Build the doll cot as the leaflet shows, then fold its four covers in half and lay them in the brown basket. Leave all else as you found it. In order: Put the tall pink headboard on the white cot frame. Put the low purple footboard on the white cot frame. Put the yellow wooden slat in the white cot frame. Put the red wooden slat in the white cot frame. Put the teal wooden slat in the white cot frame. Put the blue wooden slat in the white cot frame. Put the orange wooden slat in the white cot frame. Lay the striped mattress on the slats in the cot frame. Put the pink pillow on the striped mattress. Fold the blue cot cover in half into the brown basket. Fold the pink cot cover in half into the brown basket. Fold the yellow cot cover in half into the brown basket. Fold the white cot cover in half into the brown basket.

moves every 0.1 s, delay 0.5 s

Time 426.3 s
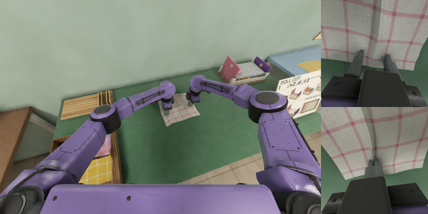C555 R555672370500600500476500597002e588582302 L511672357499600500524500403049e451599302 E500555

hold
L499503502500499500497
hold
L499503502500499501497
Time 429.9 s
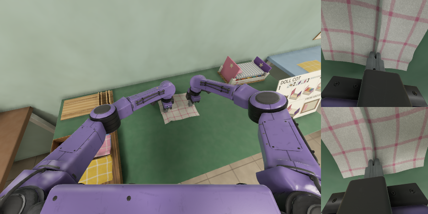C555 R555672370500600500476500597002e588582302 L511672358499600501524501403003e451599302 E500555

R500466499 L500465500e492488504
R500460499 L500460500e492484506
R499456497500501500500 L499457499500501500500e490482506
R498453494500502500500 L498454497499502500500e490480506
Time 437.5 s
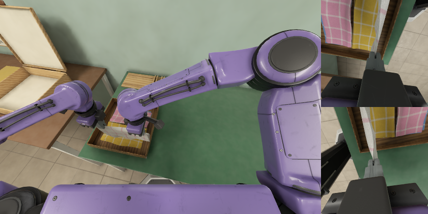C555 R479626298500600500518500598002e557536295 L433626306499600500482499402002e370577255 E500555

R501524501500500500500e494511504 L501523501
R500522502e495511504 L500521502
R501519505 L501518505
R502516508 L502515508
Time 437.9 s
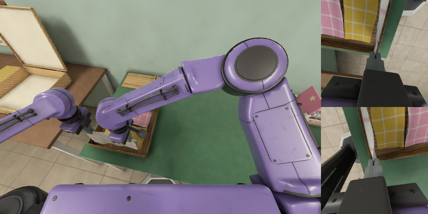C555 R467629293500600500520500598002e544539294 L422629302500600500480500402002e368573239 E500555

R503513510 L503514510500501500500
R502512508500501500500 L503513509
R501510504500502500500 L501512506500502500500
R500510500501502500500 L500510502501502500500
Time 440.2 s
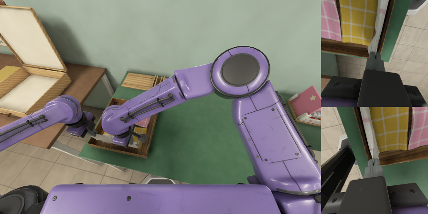C555 R467638293500600501521499598002e541542295 L422638302499600500478500402002e368574238 E500555

hold
hold
hold
hold
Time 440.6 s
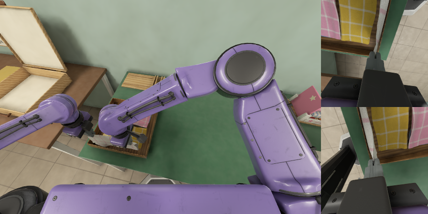C555 R466635291500600501520499598002e541541294 L421634300499600500479499402002e367573237 E500555

hold
hold
hold
hold
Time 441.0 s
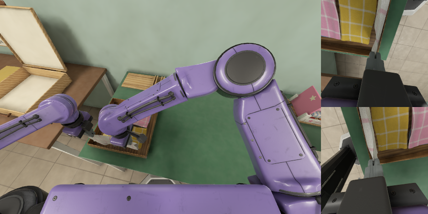C555 R466635291500600501520499598002e541541294 L421634300499600500479499402002e367573236 E500555

hold
hold
hold
hold
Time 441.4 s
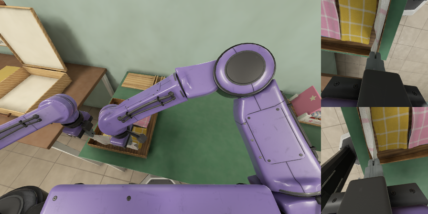C555 R466635291500600501520499598002e541541294 L421634300499600500479499402002e367573236 E500555

hold
hold
hold
hold
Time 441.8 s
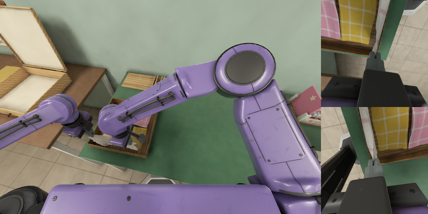C555 R466635291500600501520499598002e541541294 L421634300499600500479499402002e367573236 E500555

hold
hold
hold
hold
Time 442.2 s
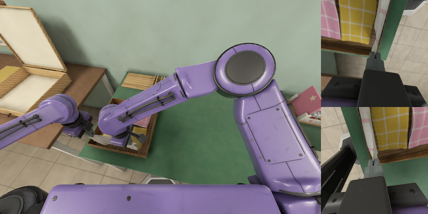C555 R466635291500600501520499598002e541541294 L421634300499600500479499402002e367573236 E500555

hold
R500505496500502500500 L500501499500502500500
R499510494500503500500 L500503499500503500500
R500512496500504500500 L501505502500504500500
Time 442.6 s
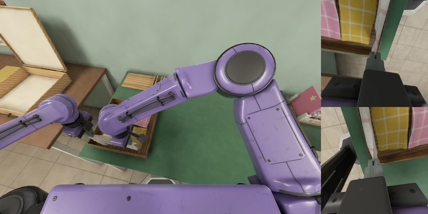C555 R466635291500600501520499598002e541541294 L421634300499600500479499402002e367573236 E500555

R500511501 L502507506
R502509509 L503507513500502500500
R503507516 L504506518
R505506522 L504505522
R505505524 L505505523
R505505523e508511508 L505507521501499500500
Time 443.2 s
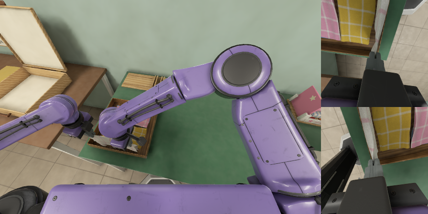C555 R466637290500600501522499597002e539541294 L421635300499600500477499403002e367573237 E500555

R505506521500499500500e508512508 L504508518
R503506514e505509505 L502509511
R501506505500498500500 L501509503500499500500
R499504496 L499508494500498501500
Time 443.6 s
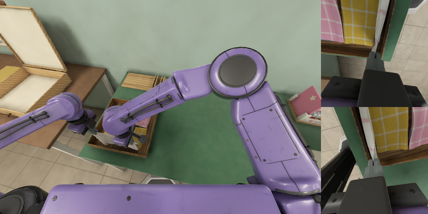C555 R467640294500600501524499597002e540543295 L422637305499600499475499403002e368575243 E500555

R498503490500498500500 L498507487
R498502487 L497505484500498500500
R498502487 L497504486
R498501491 L498502490
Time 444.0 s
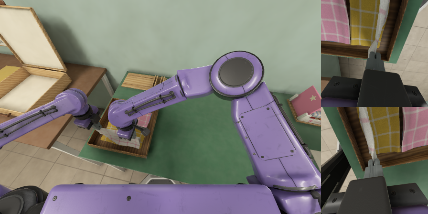C555 R468642301500600501524499597002e542547297 L424639311499600500476500403002e369577249 E500555

hold
hold
hold
hold
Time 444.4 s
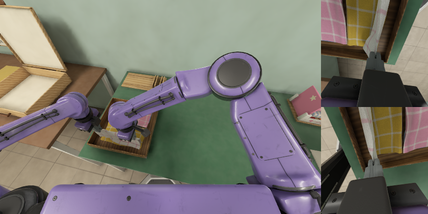C555 R468643300500600501522500598002e541547297 L423642309499600500477499403002e369577247 E500555

hold
hold
hold
hold
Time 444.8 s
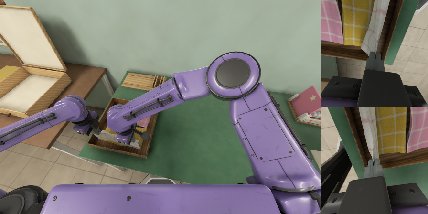C555 R467643297500600501521499598002e540546296 L423643306499600500478499402002e368576244 E500555

R500498500 L501496500
R500496500 L501492500
R500494500500499500500 L500489499
R500493499 L500488499
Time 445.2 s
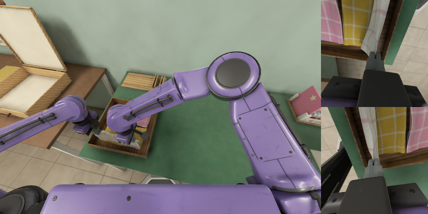C555 R467643297500600501521500598002e540546296 L423643306499600500478499402002e368576244 E500555

R500493499 L499487498500499500500
R500494499500499500500 L500488498
R500495499 L499489497
R500496499500499500500 L500491497500499500500
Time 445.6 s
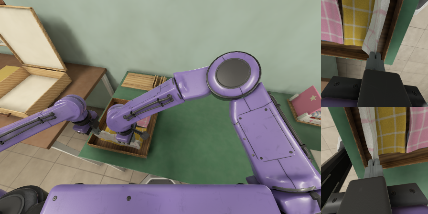C555 R467643297500600500521500598002e540546296 L423642306499600500478499402002e368576244 E500555

R500497499 L500492498
R500498499500499500500 L500494498
hold
hold
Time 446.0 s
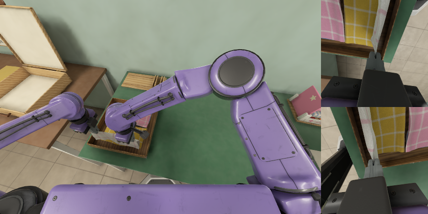C555 R467641297500600500520500598002e541545296 L423637306499600500479500402002e368575243 E500555

hold
hold
hold
hold
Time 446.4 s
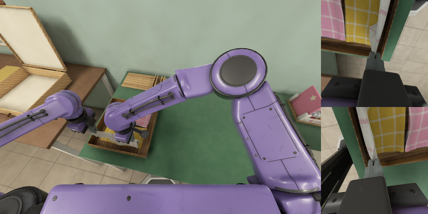C555 R467640296500600501519500598002e541544296 L423634305499600500480500402002e368575242 E500555

hold
hold
hold
hold
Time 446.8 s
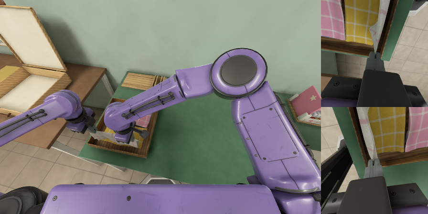C555 R467639296500600500519500598002e541544296 L422634305499600500480500402002e368575242 E500555

hold
hold
hold
hold
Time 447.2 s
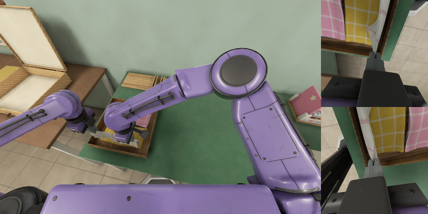C555 R467639296500600500519500598002e541544296 L422634305499600500480500402002e368575242 E500555

hold
hold
hold
hold
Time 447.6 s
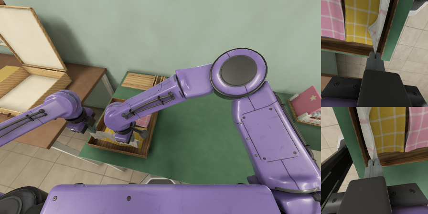C555 R467639296500600500519500598002e541544296 L422634305499600500480500402002e368575242 E500555

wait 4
R501500500500499500500 L500503499500498500500
R501501501500498500500 L500506498
R501501502 L500509499500498500500
R501501503 L500509500
R501502504 L500508503
R501503505 L501506505
R502503506500501500500 L502505507
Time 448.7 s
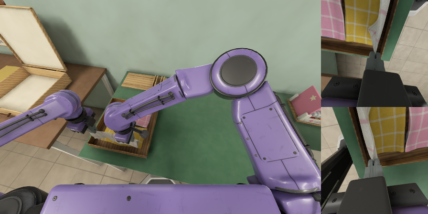C555 R467639296500600500519500598002e541544296 L422634305499600500480500402002e368575242 E500555

R502503506 L502505509500501500500
R502503507500502500500 L502504510500502500500
R502503507 L502504510
R501503506500502500500 L502504509501502500500
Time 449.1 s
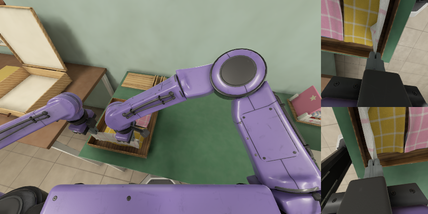C555 R468640297500600500517500599002e541545296 L422637305499600500482499402002e368575242 E500555

R501503504 L502505508
R500503502500502500500e501505503 L501506505500502500500
R500503500e501503502 L500506502
R500503497e500502501 L500505498
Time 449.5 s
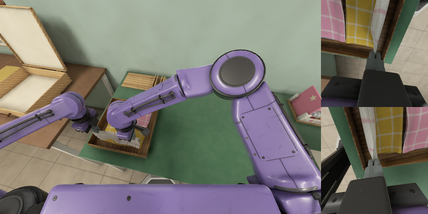C555 R468641299500600500518500598002e542545297 L423639308499600499481499402002e368576245 E500555

R499503494 L499504495
R499502491 L499503492
R498501491 L498502491500501500500
R499501493 L499501493
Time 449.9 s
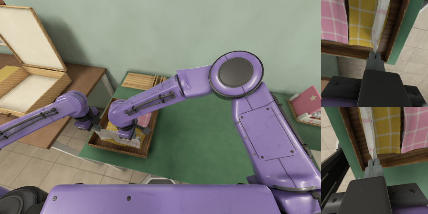C555 R468642301500600500520500598002e542546297 L424641310499600500479500402002e369577248 E500555

hold
hold
hold
hold
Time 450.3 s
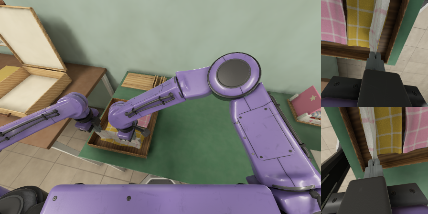C555 R468643299500600500521500598002e541547297 L423643309499600500478499402002e369577247 E500555

hold
hold
hold
hold
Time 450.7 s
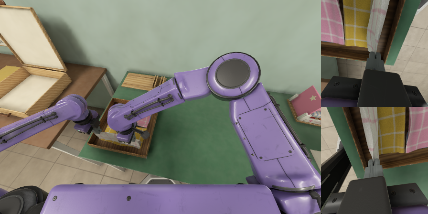C555 R468644298500600500521500598002e541547297 L423643308499600500477500403002e368577245 E500555

hold
hold
R499501496500502500500 L500502497500501500500
R498503492500503500500 L499504495500502500500
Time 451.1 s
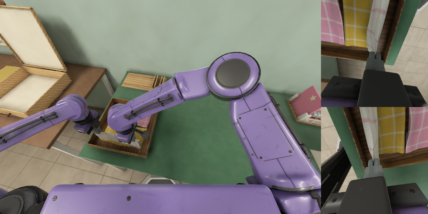C555 R468644298500600500521500598002e541547297 L423643307499600500477499403002e368577245 E500555

R498504489500503500500 L499505494500503500500
R498504491500503500500 L499504495
R500503498498502501500 L500503501498502501500
R502503506496501501500 L502503507496501501500
R503504513492501502500 L503504514492501502500
